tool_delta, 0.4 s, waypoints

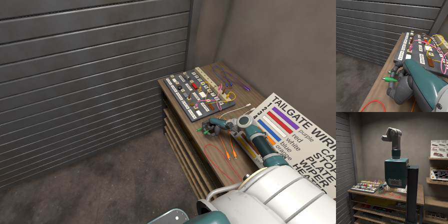R 208 705 402, -47 85 -22, -43 -1 90, 2, tips 17 34 107, 22 56 108, 6 45 62, -10 43 56, -22 42 51. Base. Head -25 52. Camera 1592, 0 79 61, 100 0 0

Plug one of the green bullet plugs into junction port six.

R538507396494479511499t502512493i499488493m500499500r500500500l500500500 B500500500 E500500
